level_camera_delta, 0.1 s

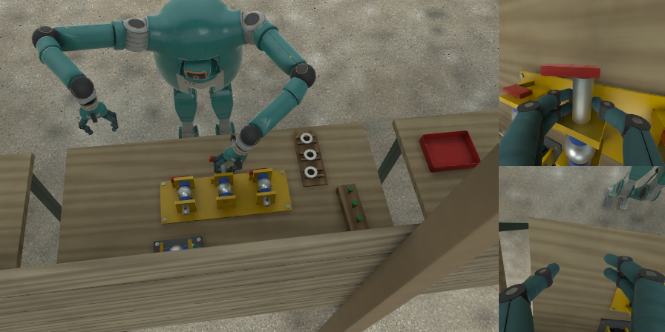R -512 1354 911, 0 100 0, 95 0 30, 66, tips 0 -42 146, 12 41 147, -12 41 147. L -66 1489 819, -42 90 -9, 90 43 9, 23, tips 0 21 145, 12 -19 147, -12 -19 147. Base. Camera 1558, 2 87 49, 100 -2 0

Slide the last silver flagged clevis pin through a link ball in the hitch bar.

R500500500500500500499t500500500i500501500m500501500 L502496501500500500505t500503500i500497500m500497500 B500500500
